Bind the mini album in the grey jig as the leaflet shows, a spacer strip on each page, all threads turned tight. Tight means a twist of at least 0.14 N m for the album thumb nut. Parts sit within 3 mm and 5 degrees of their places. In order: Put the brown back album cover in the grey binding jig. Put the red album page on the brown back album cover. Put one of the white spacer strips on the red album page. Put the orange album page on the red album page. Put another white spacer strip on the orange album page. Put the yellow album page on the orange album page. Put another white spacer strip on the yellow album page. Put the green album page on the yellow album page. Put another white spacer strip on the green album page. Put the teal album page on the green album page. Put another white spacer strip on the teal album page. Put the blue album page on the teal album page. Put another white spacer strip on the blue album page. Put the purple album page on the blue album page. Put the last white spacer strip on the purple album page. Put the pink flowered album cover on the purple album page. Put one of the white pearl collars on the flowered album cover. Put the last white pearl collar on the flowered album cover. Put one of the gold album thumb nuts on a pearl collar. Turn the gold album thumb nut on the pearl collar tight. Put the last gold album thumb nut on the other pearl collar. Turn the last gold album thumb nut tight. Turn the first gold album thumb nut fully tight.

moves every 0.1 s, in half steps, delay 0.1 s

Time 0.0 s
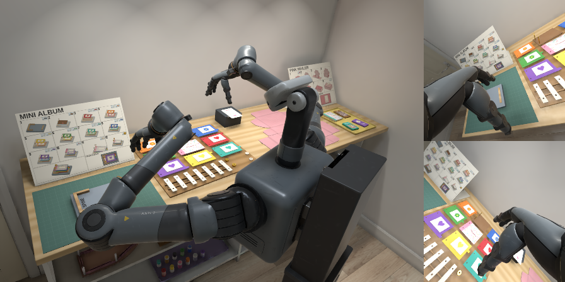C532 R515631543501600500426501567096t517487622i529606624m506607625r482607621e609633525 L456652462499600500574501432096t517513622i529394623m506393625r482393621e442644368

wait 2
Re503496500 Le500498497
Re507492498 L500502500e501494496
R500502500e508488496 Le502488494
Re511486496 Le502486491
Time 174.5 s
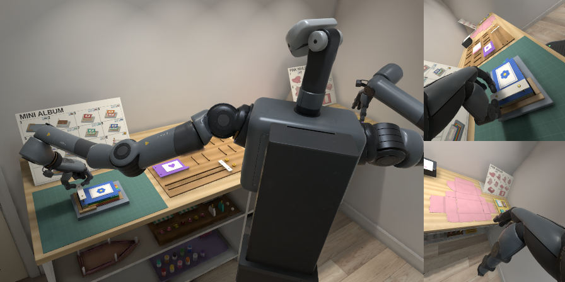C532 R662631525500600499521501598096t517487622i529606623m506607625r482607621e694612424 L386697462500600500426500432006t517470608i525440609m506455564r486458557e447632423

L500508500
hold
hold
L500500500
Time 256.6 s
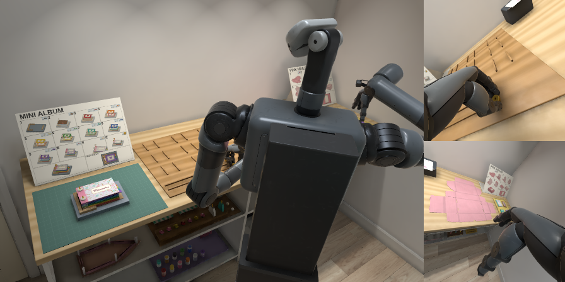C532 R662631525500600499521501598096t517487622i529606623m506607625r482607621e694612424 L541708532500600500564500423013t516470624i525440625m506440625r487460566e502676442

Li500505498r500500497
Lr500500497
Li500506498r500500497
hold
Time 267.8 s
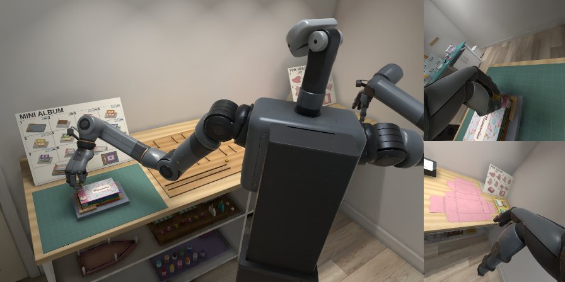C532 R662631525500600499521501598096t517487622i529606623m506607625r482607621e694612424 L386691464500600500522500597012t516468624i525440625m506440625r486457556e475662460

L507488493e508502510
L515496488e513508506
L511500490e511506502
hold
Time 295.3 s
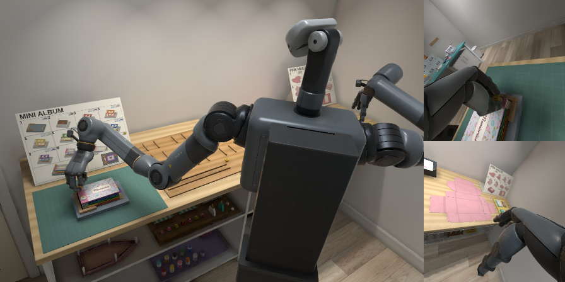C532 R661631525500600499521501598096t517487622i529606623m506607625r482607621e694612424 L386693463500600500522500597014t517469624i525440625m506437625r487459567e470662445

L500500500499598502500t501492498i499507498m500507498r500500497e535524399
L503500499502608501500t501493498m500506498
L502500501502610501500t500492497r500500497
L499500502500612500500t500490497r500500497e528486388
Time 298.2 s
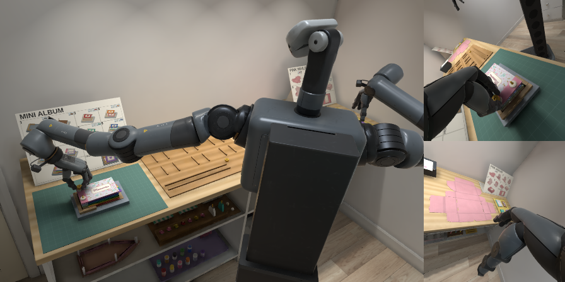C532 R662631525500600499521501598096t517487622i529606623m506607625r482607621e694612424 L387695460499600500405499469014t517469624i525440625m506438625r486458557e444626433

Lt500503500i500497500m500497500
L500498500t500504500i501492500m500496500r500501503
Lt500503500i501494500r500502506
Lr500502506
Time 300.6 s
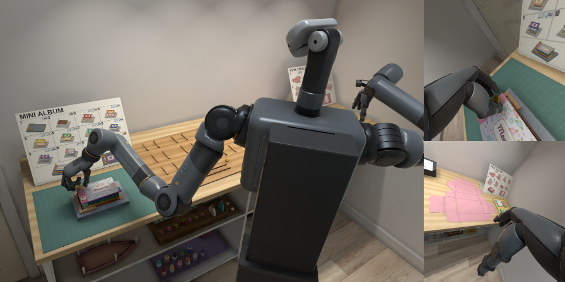C532 R662631525500600499521501598096t517487622i529606623m506607625r482607621e694612424 L387694463500600501588499547025t517474624i525433625m506433625r487460567e479666420

L502498501498388499500t500495500i499507500m500506500e457480615
L502498501497406498500i499507499
L500498500497448498500t500496500i499507499m500501499
L502498501498484499500t500496500i500502499m500500499
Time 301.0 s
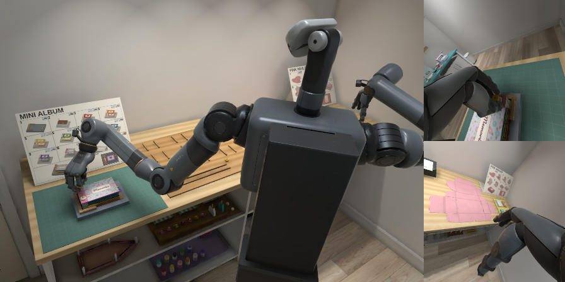C532 R661631526500600499521501598096t517487622i529606623m506607625r482607621e694612424 L386694463500600501529499596016t517470624i525439625m506437625r487460567e471663443

Lt499500500m500502500
L502498501500518500500t500497499i500503499m500504499r500500499
L502500501500560500500t501493497i500506498m500506498r500500497
L502500501499596502500t501491497i499507498
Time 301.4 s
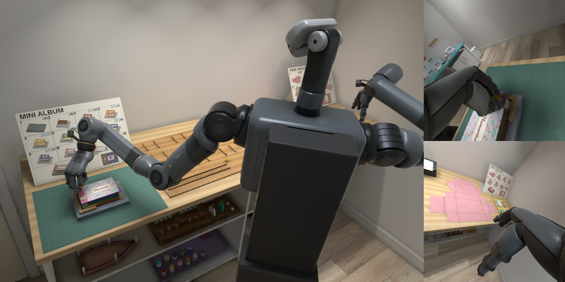C532 R661631525500600499521501598096t517487622i529606623m506607625r482607621e694612424 L386694463500600500527500596014t517469624i525439625m506437625r487460567e470663444

L502498501499608502500t500493498i500506498r500500497e536514386
L500500500500610500500t500493498r500500497
L500500500500610500500t500492498i500506498m500505498r500500497
L500500500502612501500r500500497e521474391
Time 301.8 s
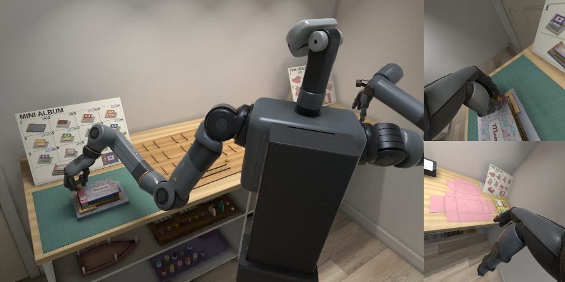C532 R662631525500600499521501598096t517487622i529606623m506607625r482607621e694612424 L387694464500600499586500550012t517468623i525441624m506438624r487460563e478666422

L500500500502612501500t501491498r500500497
L500500500500610500500
L500502500501610498500r500499498
L498502499501610498500
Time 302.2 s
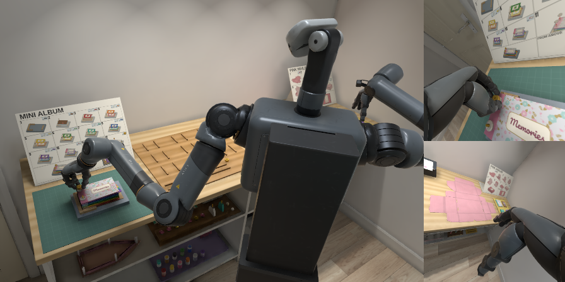C532 R662631525500600499521501598096t517487622i529606623m506607625r482607621e694612424 L388695463500600499595500469012t518468623i525441624m506439624r487460559e481658400

L498502499503608499500
L498502499501606498500t500490497r500499499
L497502498501608498500
L497502498501610498500
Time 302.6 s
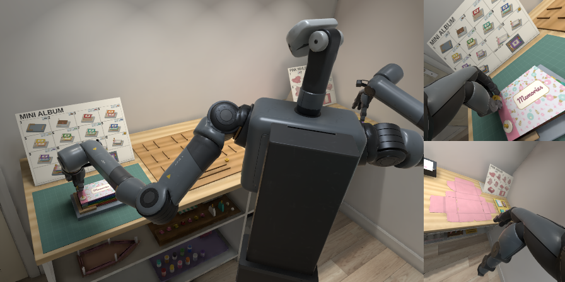C532 R662631525500600499521501598096t517487622i529606623m506607625r482607621e694612424 L388695462499600499543499410012t518468623i525441624m506439624r487458558e470642391

L497502501502612497500
L497502501502612497500
L497502501501612498500
L497502501500610500500
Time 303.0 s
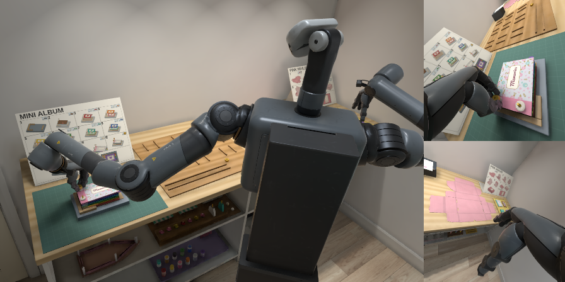C532 R662631525500600499521501598096t517487622i529606623m506607625r482607621e694612424 L387695461499600500462500407012t518468623i525441624m506439624r487458557e454634405

L497502501498610499500t498491497m500503499r500499499
L497502501498596499500
L497500501499556497500
hold
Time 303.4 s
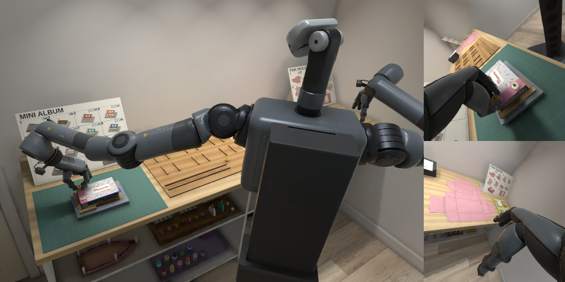C532 R662631525500600499521501598096t517487622i529606623m506607625r482607621e694612424 L387695460499600501408499462012t518468623i525441624m506439624r486457556e444627430

L500500500498502499500
hold
hold
Lt499494498i500504499m500502499
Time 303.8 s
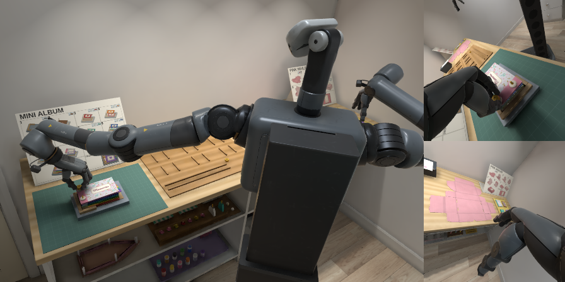C532 R662631525500600499521501598096t517487622i529606623m506607625r482607621e694612424 L387695460500600501405500469012t517468623i525441624m506439624r486457556e444626434

Lt500499500i500501500m500501500
Lt500501500i500499500m500499500
Lt500501500i500499500m500498500
Lt500502500i500498500m500498500
Lt500502500i500497500m500497500
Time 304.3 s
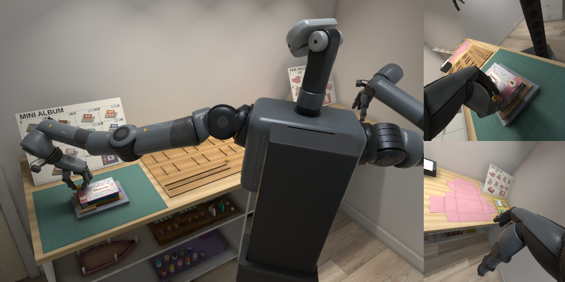C532 R662631525500600499521501598096t517487622i529606623m506607625r482607621e694612424 L387695460500600500405500469015t518470623i525439625m506437624r486457556e444626434

Lt500503500i500496500m500497500
Lt500501500i500498500
Lt500501500i500496500m500498500r500502504
Lr500503506
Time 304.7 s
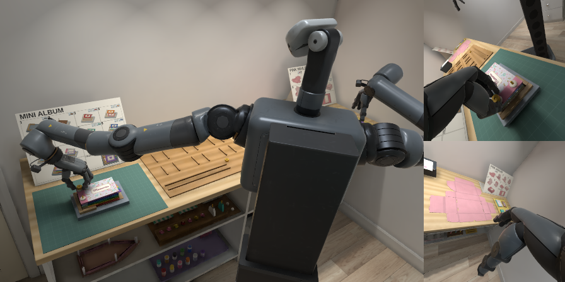C532 R662631525500600499521501598096t517487622i529606623m506607625r482607621e694612424 L387695460500600500405500469021t518472623i525436625m506434624r486457556e444626435

L500500500500486500500t499501500r500502507
L501502503500446500500r500501506
L502502501500408500500r500500504
L501498498500390500500r500500503
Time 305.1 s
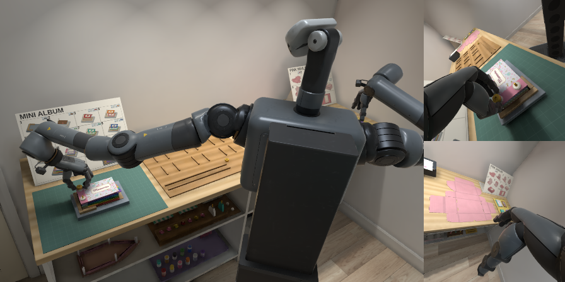C532 R661631526500600499521501598096t517487622i529606623m506607625r482607621e694612424 L387696461500600499416500445024t517473623i525433625m506433624r487460565e445628428

L501494498500388500500
L502496501502388501500e565532388
L501500503502388501500
L501500503502386501500e577538426
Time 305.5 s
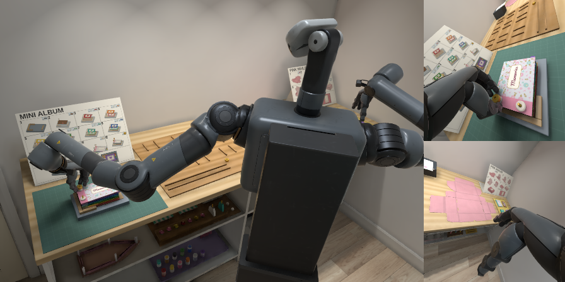C532 R661631525500600499521501598096t517487622i529606623m506607625r482607621e694612424 L387696461500600498485498401024t517473623i525433625m506433624r487460567e456635402

L501500503502388501500e580556455
L501500503502390501500
L500500504502392501500e562562503
L499498506503392502500
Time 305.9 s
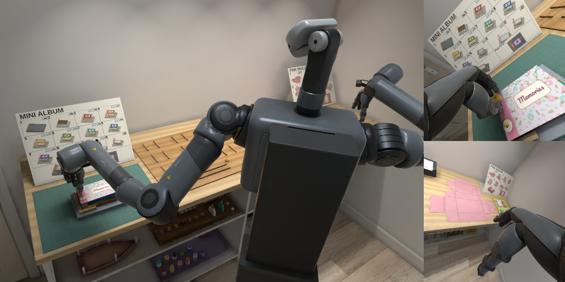C532 R662631525500600499521501598096t517487622i529606623m506607625r482607621e694612424 L387695462501600499562498422024t517473623i525433625m506433624r487460567e472645391

L500500504501388503500
L500500504499388502500
L500500504499388502500
L499500502500388500500
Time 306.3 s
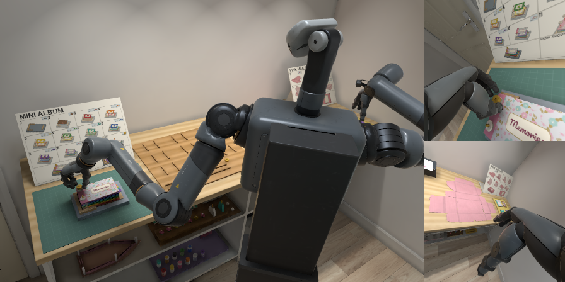C532 R662631525500600499521501598096t517487622i529606623m506607625r482607621e694612424 L387695463501600501600499502024t517473623i525433625m506433624r487460567e481662407

L499500502500386500500
L499500502498388499500
L501500503498388499500
L501500503498388499500
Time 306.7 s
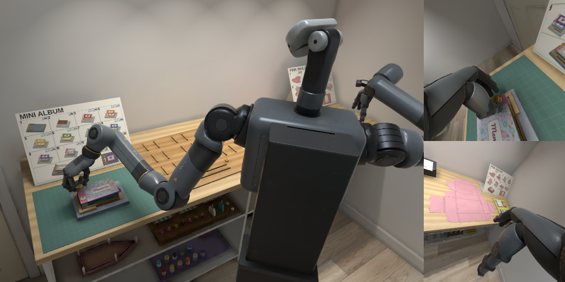C532 R662631525500600499521501598096t517487622i529606623m506607625r482607621e694612424 L387694463500600501573499569024t517473623i525433625m506433624r487460567e477667425

L502498501497400498500t500498500i500503500m500503500
L502498501497440498500t500497500i500505500m500505500
hold
Lt500497501i500505500m500500501
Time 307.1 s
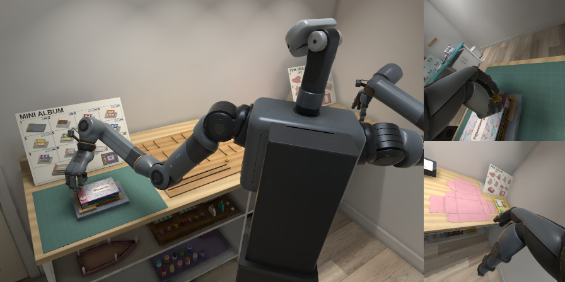C532 R661631526500600499521501598096t517487622i529606623m506607625r482607621e694612424 L386694464500600500523500597019t517471623i525436625m506436625r487460567e470663446

L500498500500500500500i500499500m500499500
Lt500497501i500499500
Lt500495500
Lt500493500
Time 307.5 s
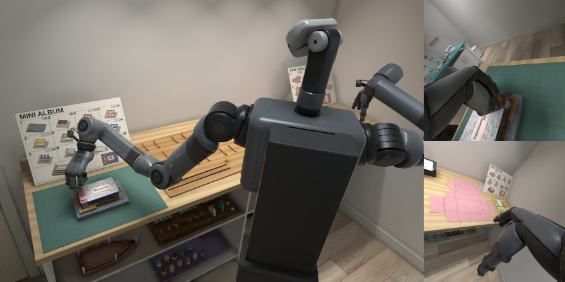C532 R662631525500600499521501598096t517487622i529606623m506607625r482607621e694612424 L386694464500600500522500597016t517468624i525436625m506435625r487460567e470662446

Lt501494498i500504499m500503499
Lt502486495i499509497m500508497r500500497
Lt503479491i499513496m500512495
Lt503478491r500500497
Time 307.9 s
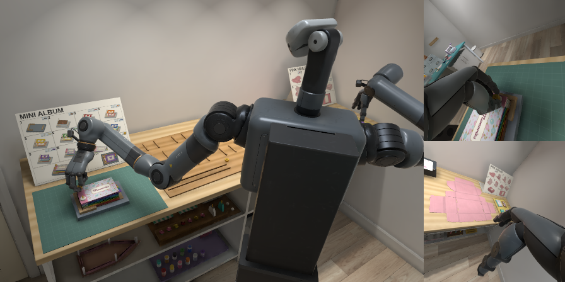C532 R662631525500600499521501598096t517487622i529606623m506607625r482607621e694612424 L386694464500600500523500597012t517465624i525438624m506437624r487460565e470662446

L500500500500510500500i499512496r500500497
L500500500500550500500m500511496r500500497e517518442
L500500500499590502500r500500497
L501500498499608502500t502480492r500500497
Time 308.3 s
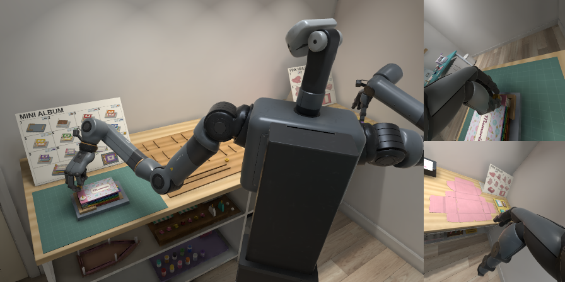C532 R662631526500600499521501598096t517487622i529606623m506607625r482607621e694612424 L387694464500600500555500584010t517464623i525438624m506437624r487460561e474666436

L498502499500612500500e536504381
L497502501500612500500r500499497
L497502501500614500500
L497504501502614501500e513464395
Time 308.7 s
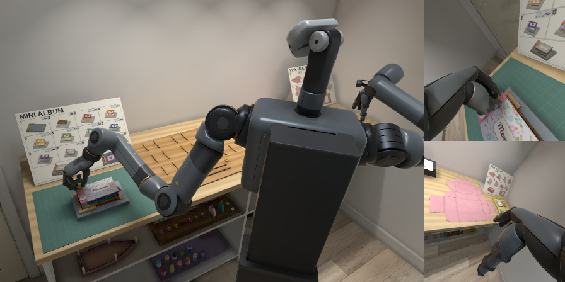C532 R662631525500600499521501598096t517487622i529606623m506607625r482607621e694612424 L387694464501600499597500526010t517465623i525439624m506438624r487459558e479666417

L497504501502612501500r500499499
L497504501502612501500
L497504501501612498500
L499506502501608498500
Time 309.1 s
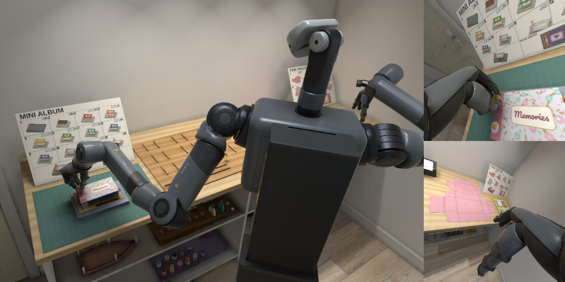C532 R662631525500600499521501598096t517487622i529606623m506607625r482607621e694612424 L388695462500600499584499446010t518465623i525439624m506439624r487458557e479655397

L499506502503608499500
L499506502503610499500
L498504503501612498500t500478491m500508496r500499500
L498504503501612498500
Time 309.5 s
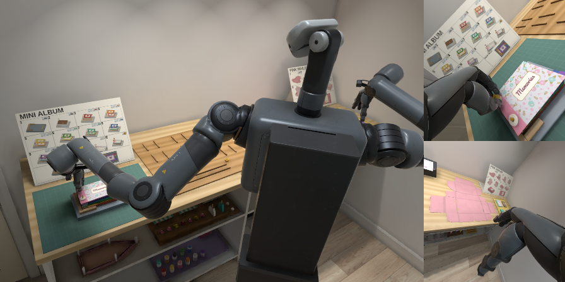C532 R662631525500600499521501598096t517487622i529606623m506607625r482607621e694612424 L387695461500600499519499402010t519465623i525439624m506439624r487458557e467640392

L500504504503612499500
L501504503503614499500
L501504503501614498500
L501506503499614497500t498478491m500507497
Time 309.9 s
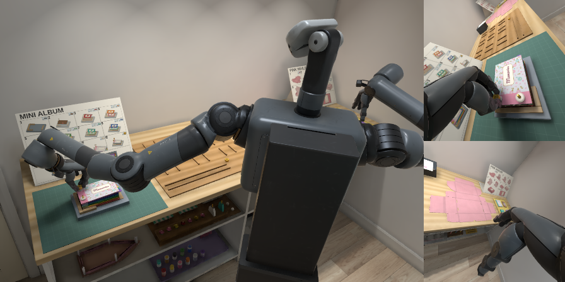C532 R662631525500600500521500598096t517487622i529606623m506607625r482607621e694612424 L387695460499600500440500420010t519465623i525439624m506439623r486457557e452633409

L502504501498604499500
L502500501498564499500
L502500501498524499500
hold
